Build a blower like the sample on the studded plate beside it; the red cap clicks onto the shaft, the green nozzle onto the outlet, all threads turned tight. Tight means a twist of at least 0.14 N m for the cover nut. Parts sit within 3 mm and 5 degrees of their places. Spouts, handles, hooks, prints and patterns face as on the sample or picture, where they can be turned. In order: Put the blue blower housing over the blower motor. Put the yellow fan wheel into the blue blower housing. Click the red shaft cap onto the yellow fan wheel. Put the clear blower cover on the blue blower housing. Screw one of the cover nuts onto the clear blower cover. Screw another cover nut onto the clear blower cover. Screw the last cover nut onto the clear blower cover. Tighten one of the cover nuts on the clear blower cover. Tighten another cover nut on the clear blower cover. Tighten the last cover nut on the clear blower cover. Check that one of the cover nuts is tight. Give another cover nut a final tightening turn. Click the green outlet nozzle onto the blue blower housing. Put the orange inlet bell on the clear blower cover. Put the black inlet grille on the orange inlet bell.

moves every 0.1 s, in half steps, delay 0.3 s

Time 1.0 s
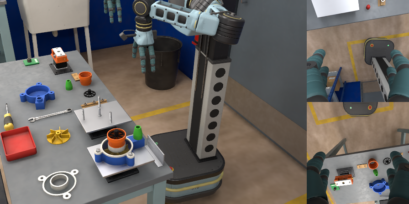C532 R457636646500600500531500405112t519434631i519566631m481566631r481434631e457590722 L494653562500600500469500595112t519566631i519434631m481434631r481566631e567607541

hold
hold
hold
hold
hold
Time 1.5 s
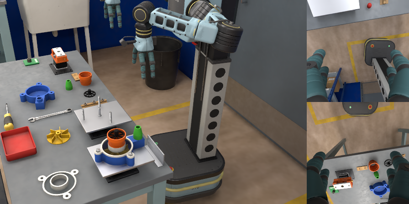C532 R457641646500600500531500405112t519434631i519566631m481566631r481434631e458597722 L494658562500600500469500595112t519566631i519434631m481434631r481566631e567615541

B503502504
B510506514
B519512528
B528519541
B535525552
B541529561
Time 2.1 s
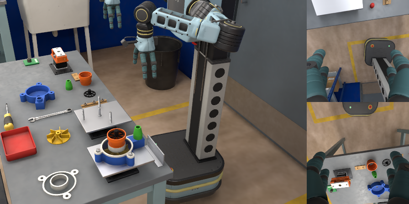C532 R456641642500600500534500406112t519434631i519566631m481566631r481434631e455597719 L496657559500600500466500594112t519566631i519434631m481434631r481566631e568615540

B545532568
B548535572
B549536573
B548534572
B545532568
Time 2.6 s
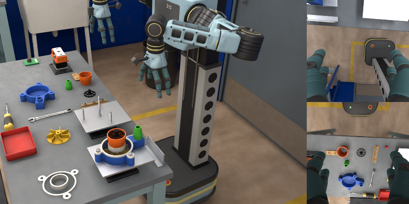C532 R450642597500600500554500416112t519434631i519566631m481566631r481434631e434597677 L507658525500600500446500584112t519566631i519434631m481434631r481566631e581615524

B540529561
B534524551
B527519540
B519513528
B510506514
